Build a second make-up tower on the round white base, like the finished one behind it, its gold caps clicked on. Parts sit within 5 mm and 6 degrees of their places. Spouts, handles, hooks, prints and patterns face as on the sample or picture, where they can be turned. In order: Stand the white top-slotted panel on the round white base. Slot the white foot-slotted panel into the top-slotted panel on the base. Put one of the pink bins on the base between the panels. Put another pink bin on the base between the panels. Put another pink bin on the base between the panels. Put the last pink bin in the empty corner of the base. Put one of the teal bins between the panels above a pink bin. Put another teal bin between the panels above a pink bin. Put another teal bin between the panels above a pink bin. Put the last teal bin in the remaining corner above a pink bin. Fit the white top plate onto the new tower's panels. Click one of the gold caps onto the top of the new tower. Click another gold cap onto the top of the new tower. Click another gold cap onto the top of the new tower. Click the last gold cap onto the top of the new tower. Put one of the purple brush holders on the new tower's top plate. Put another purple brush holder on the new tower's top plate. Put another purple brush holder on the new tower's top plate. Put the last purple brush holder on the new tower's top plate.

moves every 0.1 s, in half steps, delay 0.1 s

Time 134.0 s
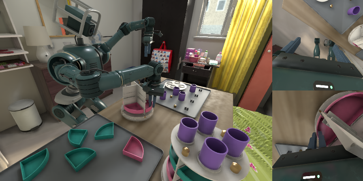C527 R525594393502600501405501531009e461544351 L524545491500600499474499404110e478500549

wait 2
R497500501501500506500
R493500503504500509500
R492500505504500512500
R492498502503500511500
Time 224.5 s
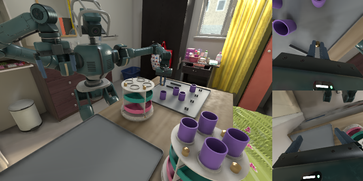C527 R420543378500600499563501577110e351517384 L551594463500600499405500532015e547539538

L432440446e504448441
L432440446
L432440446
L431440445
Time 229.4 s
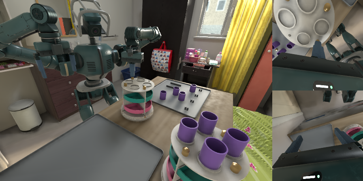C527 R420543378500600499563501577110e351517384 L497559414499600499405500532000e532508481

L506542501
L507548500
L507550500
hold
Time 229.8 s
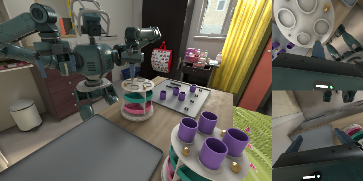C527 R420543378501600499563501577110e351517384 L497560414499600497405500532000e533508482

hold
L503518499e496498495
L501492498506500499530e489488495
L501478498503500499500
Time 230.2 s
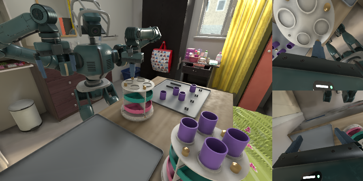C527 R420543378500600499563500577110e351517384 L497560414499600499405499532000e532508482

L503472502
L522478507
L547486511
L574496518
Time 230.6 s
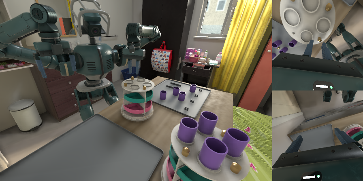C527 R420543378500600499563500577110e351517384 L500555415499600499405499532030e531507483

L591504524
L601516528
L601528528e532526546
L599536527e529528544
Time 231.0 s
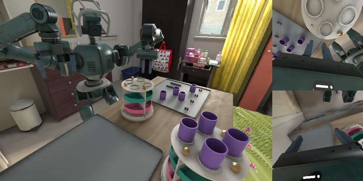C527 R420543378500600499563500577110e351517384 L520557420499600499405499532030e538511491

L597540526e525530539
L597542526
L597542526
L598542524500500500500
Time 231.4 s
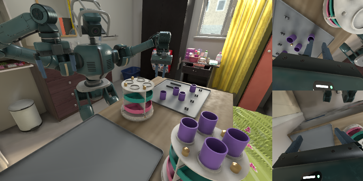C527 R420543378500600499563500577110e351517384 L541566426499600499405500532030e544518500

L597542523
L599540522
L598538521
L599540522e507520504
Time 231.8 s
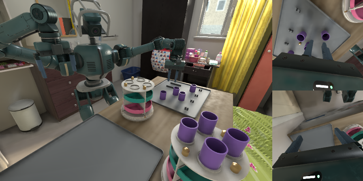C527 R420543378500600499563500577110e351517384 L562574431499600500405499532030e548525504

L597544523e505516496
L592548527e507522493
L585556530
L566564534
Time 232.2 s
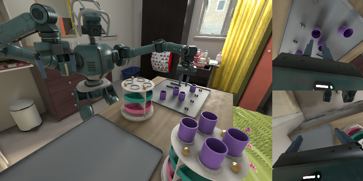C527 R420543378500600499563500577110e351517384 L582584437499600500405499532030e549529504

L543568537
L518554532
L501538522
L494520510
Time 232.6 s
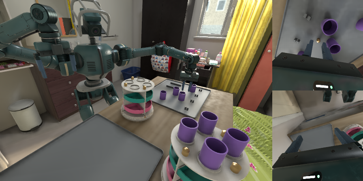C527 R421543378500600499563500577110e351517384 L590597444499600500405499532030e551536507

hold
hold
hold
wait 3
L500516500
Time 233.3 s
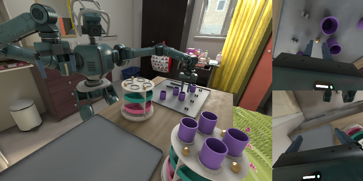C527 R420543378500600499563500577110e351517384 L589599444500600500405500532030e551537509

L500532500
L501540503
L499534502500500500470
L500522500
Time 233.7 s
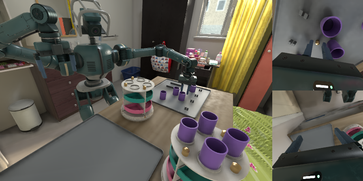C527 R420543378500600499563501577110e351517384 L589604445499600500405500532030e551539509

hold
hold
hold
L500484500
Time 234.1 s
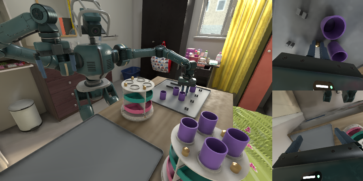C527 R420543378500600499563500577110e351517384 L589607445499600500405500532015e551540508

L500466500
L498444499
L496432495
L483416485
